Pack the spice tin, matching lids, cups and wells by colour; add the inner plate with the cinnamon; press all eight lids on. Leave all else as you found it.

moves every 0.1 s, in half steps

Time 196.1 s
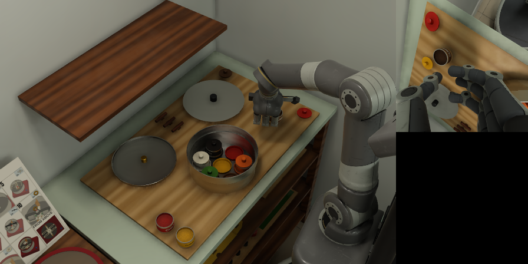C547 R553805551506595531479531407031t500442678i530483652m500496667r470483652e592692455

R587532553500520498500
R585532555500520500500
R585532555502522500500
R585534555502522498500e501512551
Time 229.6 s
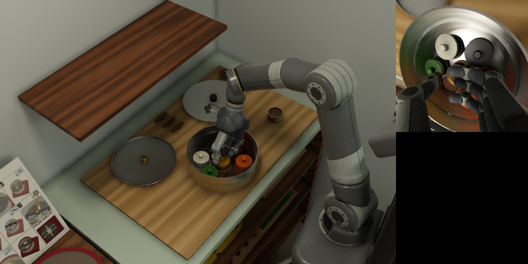C547 R512815519482595474552532579029t500442679i530483652m500494665r470484652e575697470

Rm500515508
Rt500501500
Rt500501500m500509506
Rt500505499m500495499
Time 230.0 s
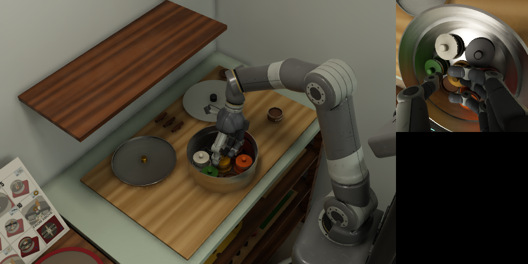C547 R512815518483595473552532579039t500443679i530483652m500505671r470484652e575698470

Rm500488496
R500494500m500489495
R501482504t500503499m500489494
R504466517500506500500m500491493
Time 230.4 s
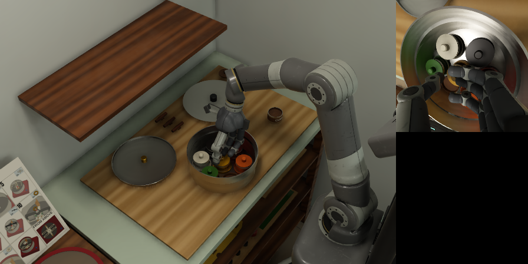C547 R512814519483595474552532579024t500447678i530483652m500494667r470484652e575697469

R503454533500518500500t500502499m500495496
R505452549500528500500t500503499m500502501
R505460561500532500500t500503499m500506504
R504470569500536500500t500503499m500506504
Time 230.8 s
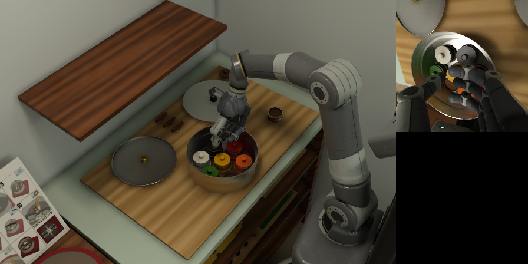C547 R513804529478595477566531568018t500450677i530483652m500492665r470484652e577697469

R505476574500538500500
R507484574500538500500t500502499
R505494574500536500500
R505500576500538502500
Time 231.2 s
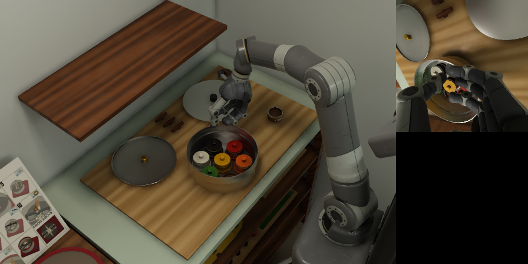C547 R514800544473595483581531549019t500453676i530483652m500495667r470484652e575699475

R507506578502538500500
R507510578502538500500
R505514576502536500500
R507516576502536500500
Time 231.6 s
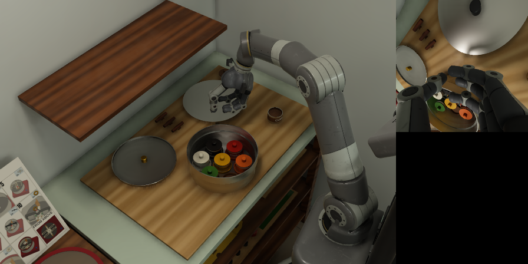C547 R515802561470595491592532524019t500453676i530483652m500495667r470484652e571703482

R507516576502538500500e489522537
R505518576502538500500e489522537
R507518578502538500500e481526536
R505516578502538502500
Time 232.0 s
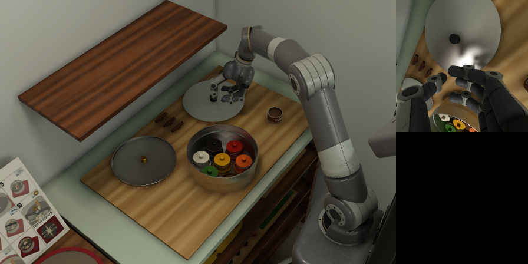C547 R517806581469595502595531493019t500453676i530483652m500495667r470484652e567709490

R505516576502538502500
R507518578502538500500
R507518578502536500500
R505518578502536500500
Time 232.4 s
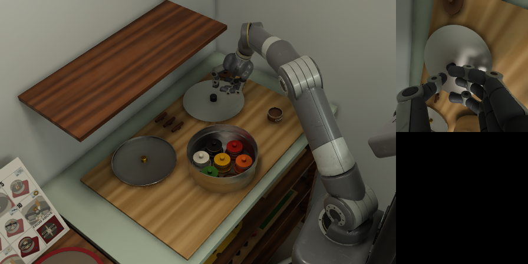C547 R518810596470595510590531469019t500453676i530483652m500495667r470484652e562717499

R505518578502538500500
R505520578502538500500
R505520576502538500500
R505520578502538500500
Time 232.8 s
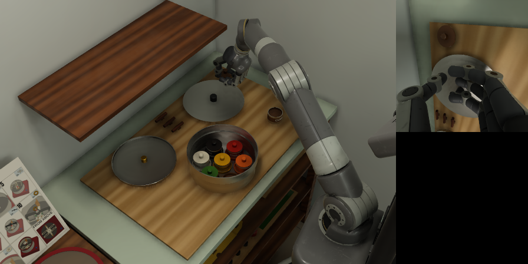C547 R520814616475595519575531442019t500453676i530483652m500495667r470484652e557728508

R505518579502538500500
R505520576502536500500
R504520569502534500500
R502522553502526500500
